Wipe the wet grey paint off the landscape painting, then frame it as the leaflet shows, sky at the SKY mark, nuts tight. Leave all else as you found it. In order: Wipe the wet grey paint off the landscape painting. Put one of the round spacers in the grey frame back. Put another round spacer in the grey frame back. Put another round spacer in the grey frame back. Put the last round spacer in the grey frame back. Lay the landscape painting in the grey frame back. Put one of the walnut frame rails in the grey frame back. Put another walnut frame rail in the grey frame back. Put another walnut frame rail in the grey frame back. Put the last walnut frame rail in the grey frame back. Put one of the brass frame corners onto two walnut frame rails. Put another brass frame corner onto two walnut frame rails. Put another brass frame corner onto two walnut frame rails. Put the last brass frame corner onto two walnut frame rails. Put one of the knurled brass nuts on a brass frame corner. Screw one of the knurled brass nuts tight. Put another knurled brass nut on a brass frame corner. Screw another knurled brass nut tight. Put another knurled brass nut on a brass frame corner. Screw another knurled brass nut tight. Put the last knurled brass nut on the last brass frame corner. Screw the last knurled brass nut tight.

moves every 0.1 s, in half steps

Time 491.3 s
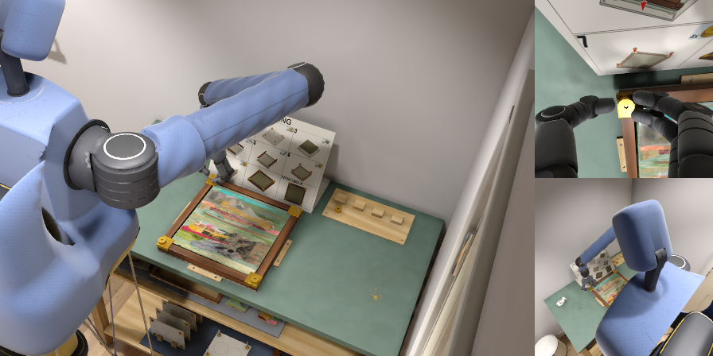C544 R475880638501600500587499452024t500476659i515522660m485522660e539732577

R498498495499396502500
R497494497500394500500
R499496496500406500500t500505500i500495500m500495500e490480511
R499496497500428500500e500504500
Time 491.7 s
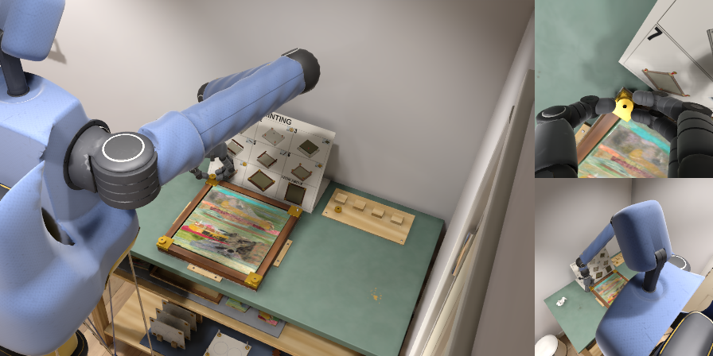C544 R475880637500600500598500520020t500478659i515520660m485520660e536724580

R499498497500456500500t500505500i500495500m500495500
R499498497500480500500t500499499i500495500m500495500
Rt500498499i500495500m500499500
Rt500501499i500500499
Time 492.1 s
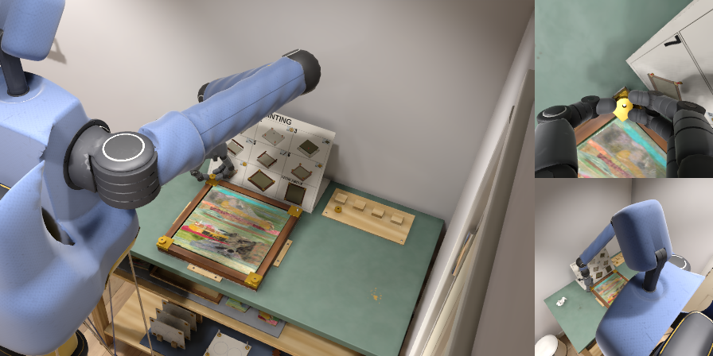C544 R475880637500600500594500534016t500477659i515515660m485517660e536725580

Rt500505498i500499499m500498499
R496498499500512500500t500506497i500499498m500497498
R496498501500530500500t500505498i500498499
R497498501500558500500t500505498i500497499m500495498
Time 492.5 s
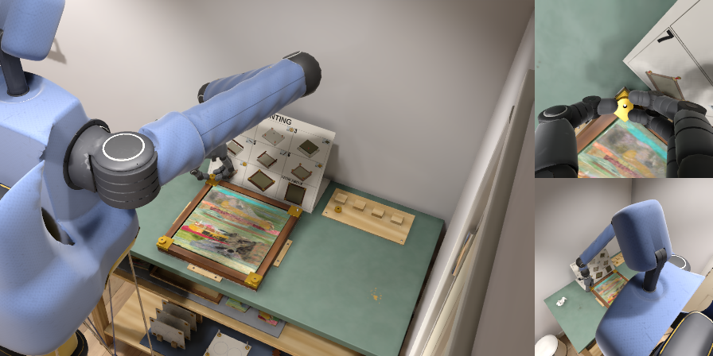C544 R475880637500600500598500520014t500480658i515516659m485517660e536726579

R497496501500584500500
R499496502501602498500t500505498i500496498
R499498504501606498500t500506498i500496498m500494498
R499498504501604498500t500506497i500495497m500494497
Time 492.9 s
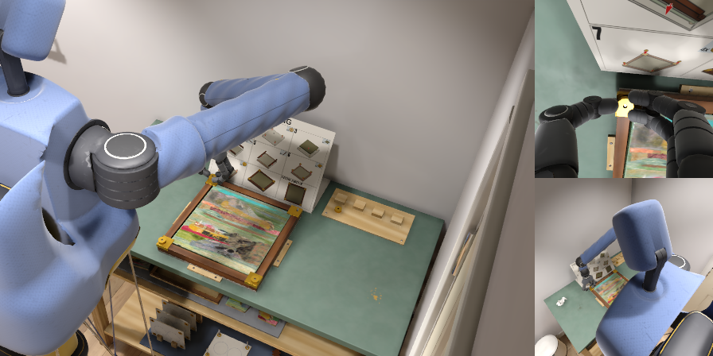C544 R475880638500600500587500450013t500481658i515515660m485517660e540734575

R499498504500604500500
R499498504500604500500
R499496502501604498500i500495498m500493497e508536484
R499496502501604498500
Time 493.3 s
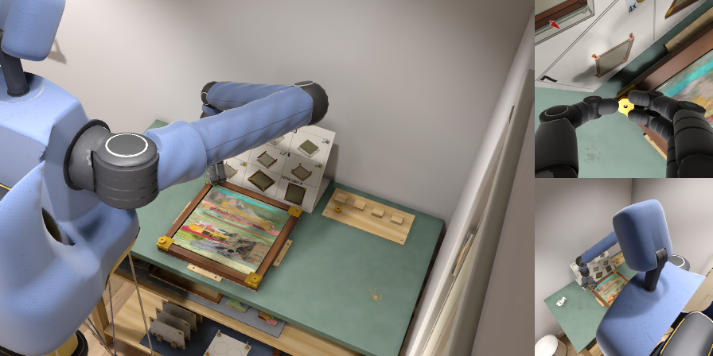C544 R476880638500600500529500404012t500481658i515515660m485517660e542743571

R499496502501604498500
R501496503501604498500
R501498503501604498500e502532488
R499498502500604500500
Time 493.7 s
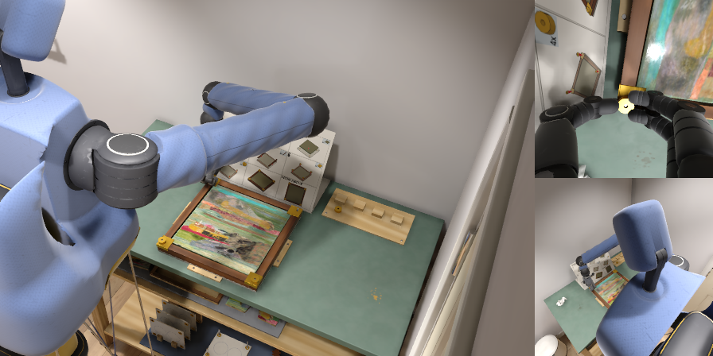C544 R476880638500600500455500410012t500481658i515515660m485517660e544750568

R499496502500604500500
R499498502500604500500t500504498
R499498502501604498500e500530487
R499496502501604498500i500494497
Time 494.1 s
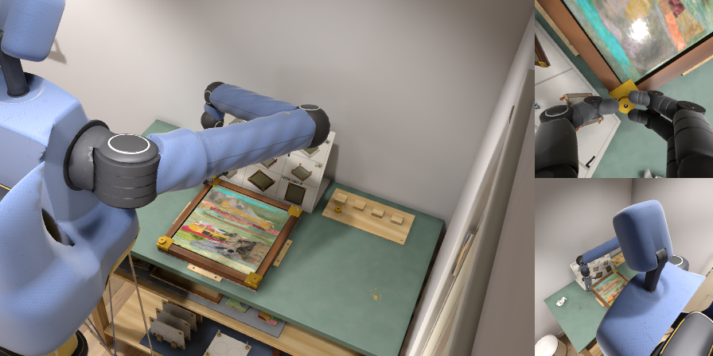C544 R476880637500600500406500465012t500482658i515515660m485517660e545757564

R499496502501602498500
R499498502500600500500
R499498502500600500500t500504499e500526487
R499498502500600500500
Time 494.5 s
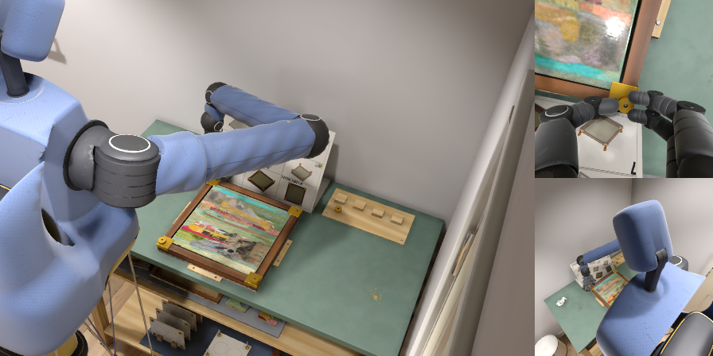C544 R476880637500600500407500536012t500481658i515515660m485516660e545763561

R497496501501600498500
R497496501500600500500
R497498501500600500500e496522492
R497498501500600500500
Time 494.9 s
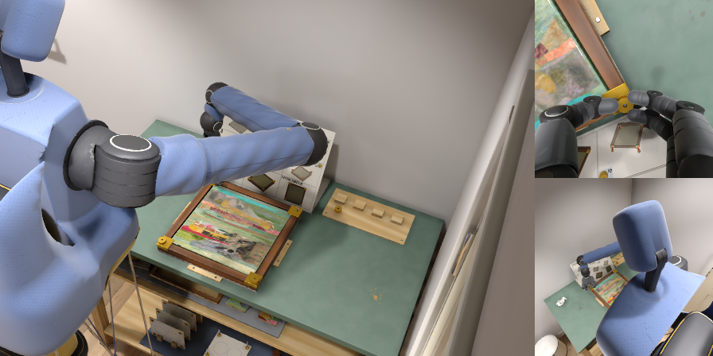C544 R476880637500600500454500589012t500481659i515514660m485516660e544769559

R497498501500600500500
R497496501500602500500
R497498501500600500500
R499498502500586500500e499498502
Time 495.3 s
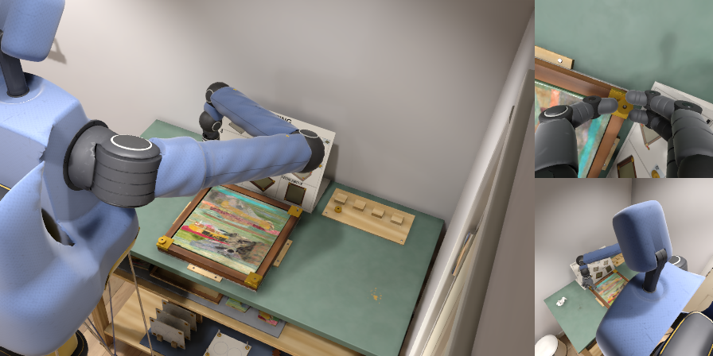C544 R475881637500600500523500597012t500480659i515511659m485518660e543774557

R502496501501566498500t500506497i500500498m500491496e507468511
R503496499501540498500e509464512
R501496498500518500500
hold
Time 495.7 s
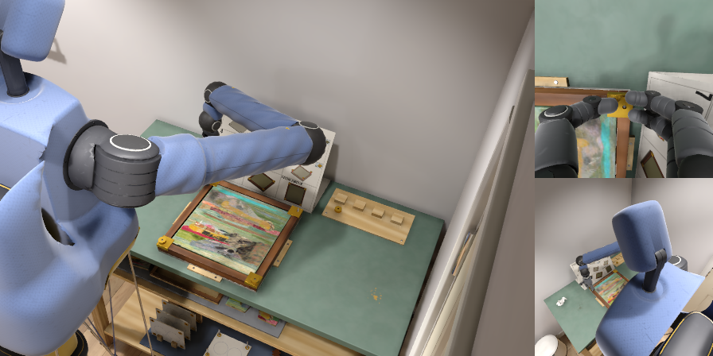C544 R475880637501600500546500589012t500480659i515511657m485517660e544769560

R501498498
Rt500506497i500501501m500492496
Rt500503499m500496499
Rt500499500i500501500m500501500
Rt500498500i500502500m500502500
Rt500497500i500504500m500503500
Rt500496500i500505501m500504500
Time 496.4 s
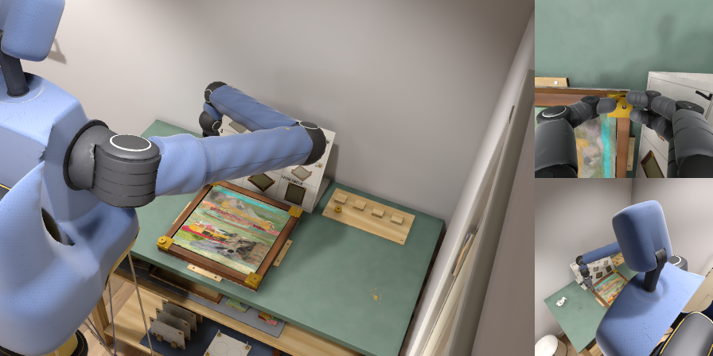C544 R475880637501600500546500589016t500477659i515512656m485520661e544769560

Rt500496500i500506501m500504500
Rt500498499i500506501
Ri500506501m500501499
Ri500506502
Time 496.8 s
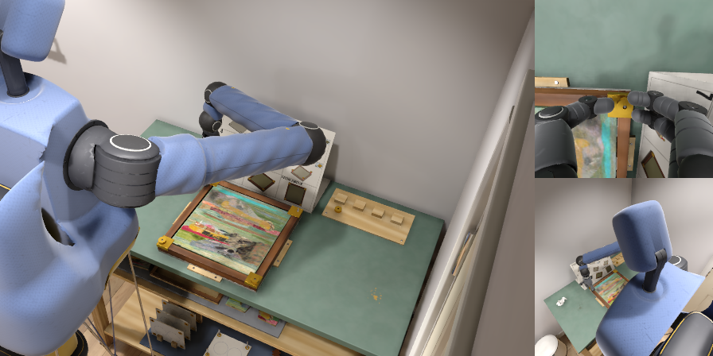C544 R475880637501600500546500589022t500474659i515515656m485523660e544769560

Ri500506502
R498496499500486500500t500501500i500505502e506474506
R496496499500468500500e508444520
R496496499500448500500i500502501e507426528
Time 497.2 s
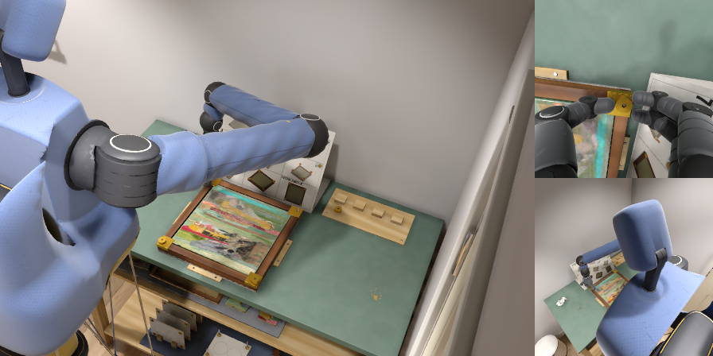C544 R476880637501600500532500595024t500475659i515521658m485523660e544763562

R497496497500432500500t500501500i500501501
R501496498499420502500i500501501e502466511
R501498498499410502500i500501501
R502496501500402500500e500468513
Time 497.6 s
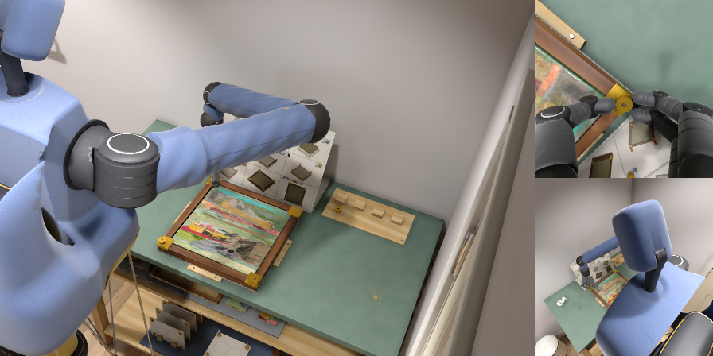C544 R476880637500600500473500596024t500476658i515522659m485523660e545754565

R498498499500400500500
R499496502500400500500e497464516
R498498499498398499500
R499496502500398500500
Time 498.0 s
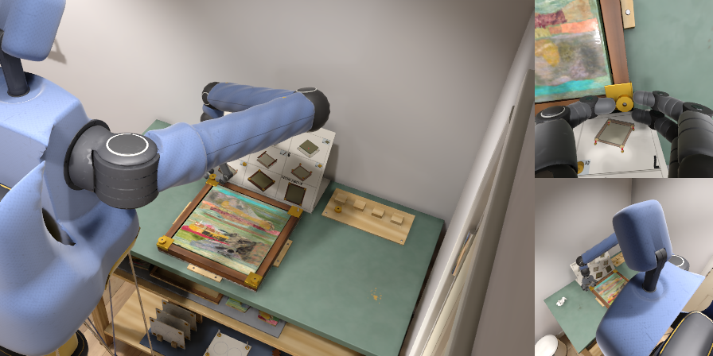C544 R476880637501600500415501553024t500476658i515522660m485523660e544747569

R498498499499400502500e495470513
R500496500499402502500
R497496501500420500500e495488509
R497496501500444500500t500503500i500497500m500497500
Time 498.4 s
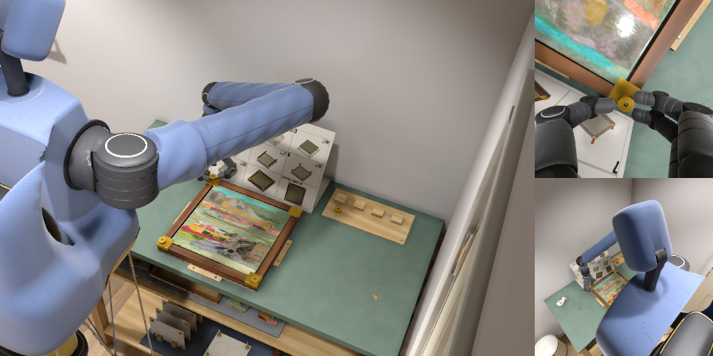C544 R477880638500600500400500493024t500476658i515522660m485523660e543741571

R498498499500470500500t500505500i500496500m500495500
Ri500496500
Rt500504500i500501500m500495500
Rt500503500i500501500m500495500
Rt500498500m500499500
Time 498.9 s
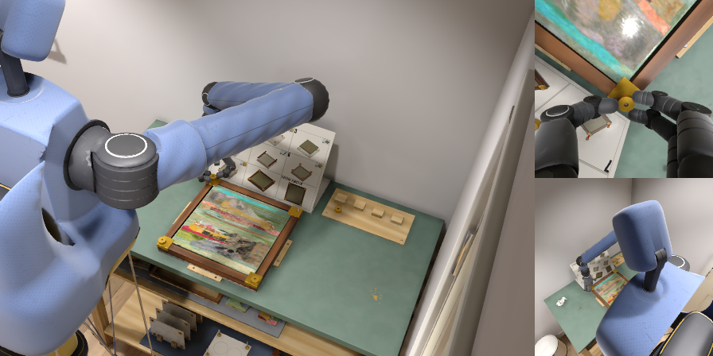C544 R477880638500600500401500484016t500481659i515522660m485517660e543741571

Rt500502497i500495498m500497498
R496498499t500507495i500491496m500494496
Rt500509495i500491496m500493496
R498496499500512500500i500492497m500493497
R498496499500528500500t500509496i500492497m500492497
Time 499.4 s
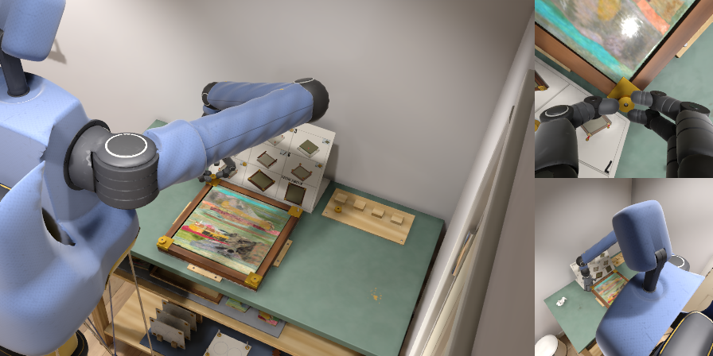C544 R477880638500600500401500487013t500482657i515519659m485516659e543741571

R496496499500544500500t500510495i500491496m500491496
R497496497500558500500t500511494i500489495m500490495
R497496497500568500500t500512494
R495498496500576500500t500513494i500487495m500491496e501526492
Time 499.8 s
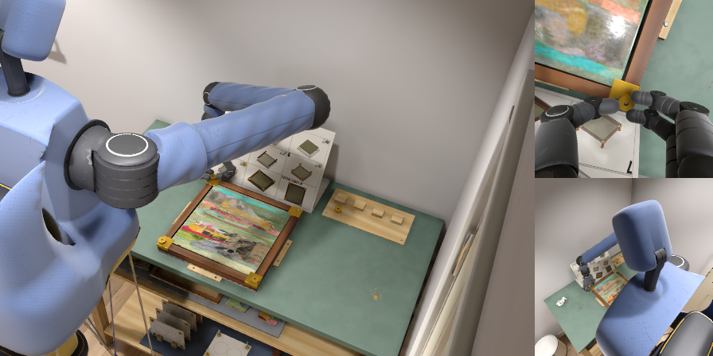C544 R477880637500600500403500525012t500482657i515519660m485514659e544746569

R495498496501578498500
R494498498501580498500
R496498499500576500500
R496500499499570502500t500513493i500491494m500488494
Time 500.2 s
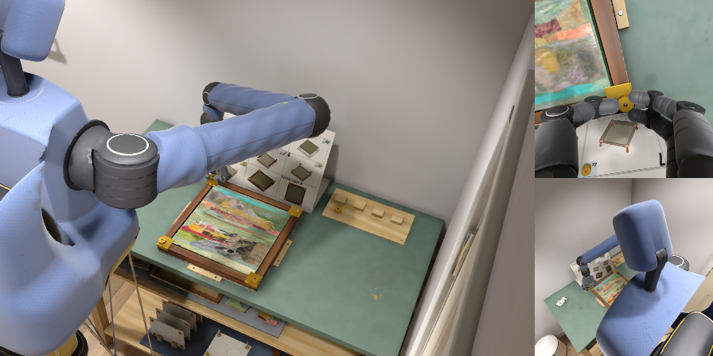C544 R477880637501600500431500572012t500482658i515515661m485517660e545751566

R496500501499558502500e500518494
R496500501500546500500
R497500503500530500500
hold
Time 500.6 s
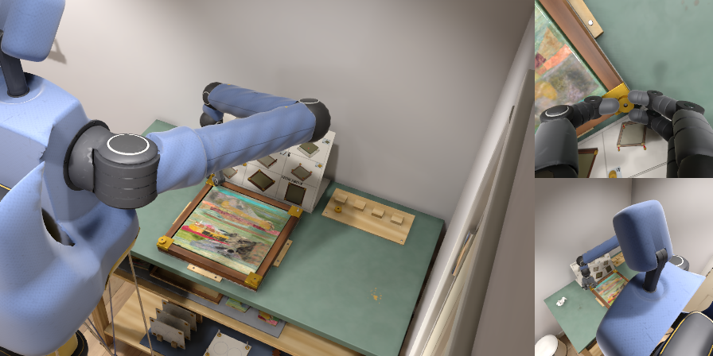C544 R476880636501600500457500590012t500482658i515515661m485518660e545753565

hold
R498498499500502500500t500511494i500494495m500488495
R501492498500500500500t500504498i500498498m500495498
R503476497t500499500i500501500m500501500
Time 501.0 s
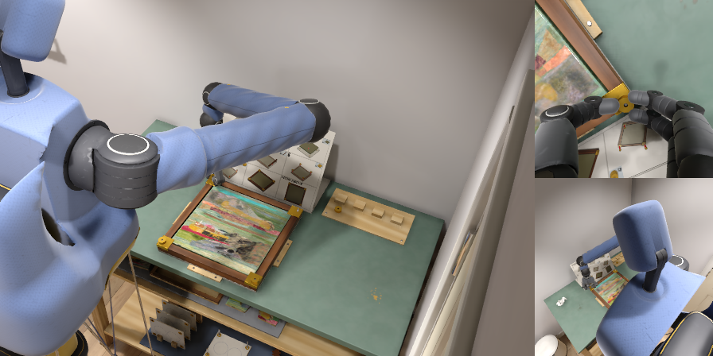C544 R476880636501600500457500590012t500482658i515515661m485519660e545753565

R510458495500500500500t500497500i500502500m500502500
R527448489500496500500t500496500i500503498m500502499
R553450483500492500500t500495500i500503497m500502499
R587462471500490500500t500490501i500510496m500507498e552462442
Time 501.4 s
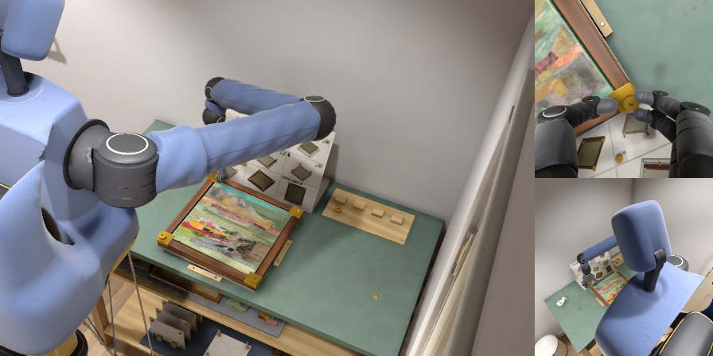C544 R480873634501600500454500589028t500478658i515527665m485530663e549749562

R615474458500486500500i500504494
R633482441498482499500m500492494
R644486428498480499500t500498500i500478492m500477493
R652492420496472499500i500458489m500461491e562472397
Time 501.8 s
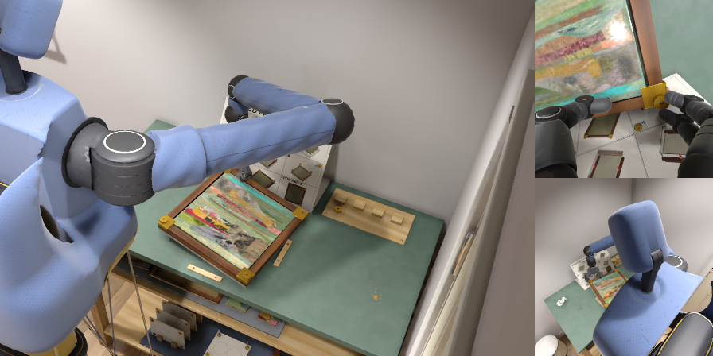C544 R499867632499600503441497581080t500470659i515575667m485571666e561742548

R498498493500500500500t500495500i500454486m500455490 B500500500
R506496494t500494500i500446482m500452487
R514498486499500497500t500496498i500448482m500452484
R522502474t500499499i500451484m500456485
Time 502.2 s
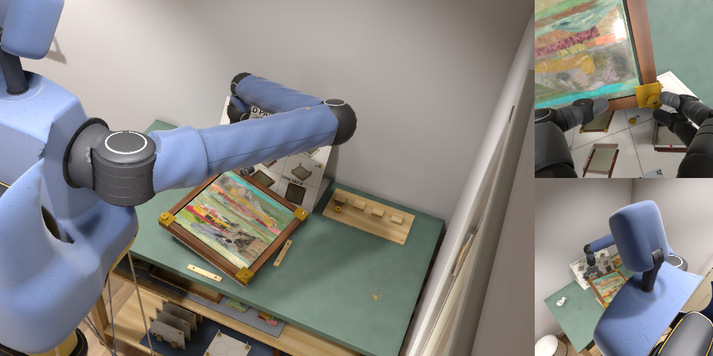C544 R497865635498600505441494581071t500465659i515561663m485556663e560742549

Ri500449483m500455484
Rt500500501i500448482m500454483
R524510468t500500501i500446481m500452482
R525510466t500502499i500445480m500451481
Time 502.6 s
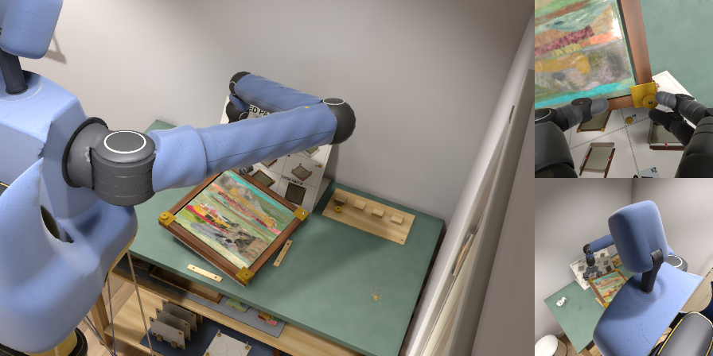C544 R495865636498600506441494581064t500465659i515555663m485550664e560742550

R525510466t500502498i500448479
R525510464i500449479
R526512463t500498502m500456480
R526512463t500498502
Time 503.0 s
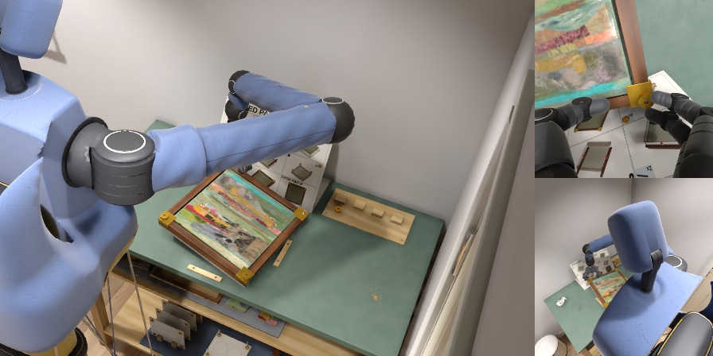C544 R495864638497600506441493581057t500467657i515549663m485545664e559742550

R525514464
hold
R525512464
hold
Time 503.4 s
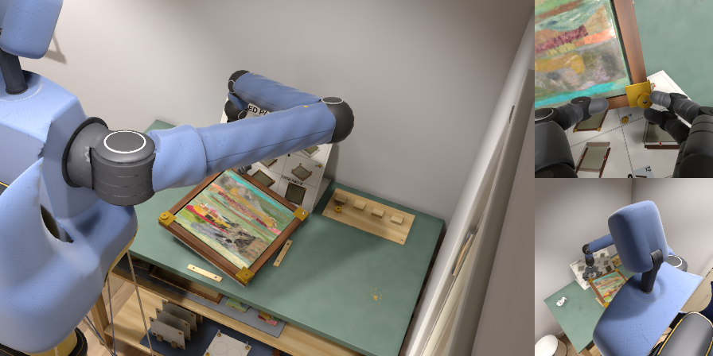C544 R494864638497600506441493581057t500465659i515548664m485543664e559742551

hold
hold
hold
hold
hold
hold
hold
hold
Rt500499500
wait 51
R525514460t500502500i500478496m500483496
R523514459493498495500i500487499m500492499
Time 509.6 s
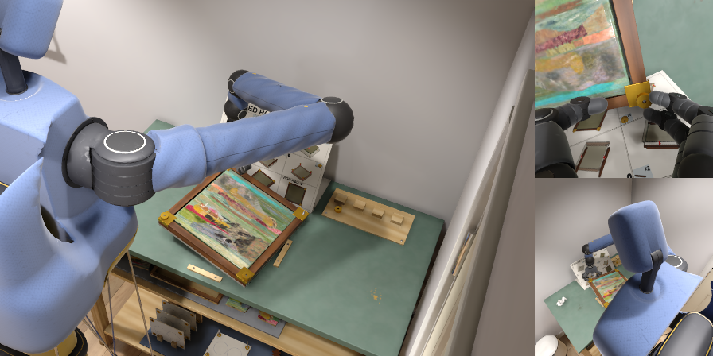C544 R494864638498600506442494581058t500465659i515548664m485543665e559742551

R519514458i500488499m500493499
R510508467495496496500i500484500m500489500
R499504472495494496500i500480501m500485500
R494504475497494497500t500499500i500478501m500483500
